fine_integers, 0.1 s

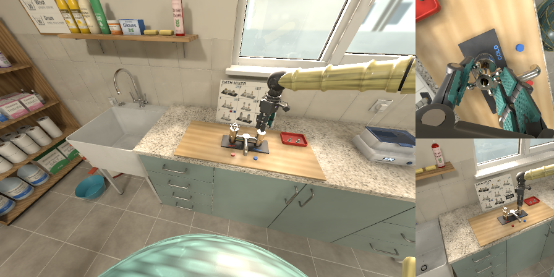R 776 -188 172, -1 0 -100, -74 67 0, 46. Base. Camera 132 13 612, 74 12 -66, 16 -99 0
77626,-18807,17227,12648,-28668,-24,4620,0,0,0

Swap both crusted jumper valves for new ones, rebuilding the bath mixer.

77635,-18754,16092,11258,-29242,-38,3647,2,5,-2
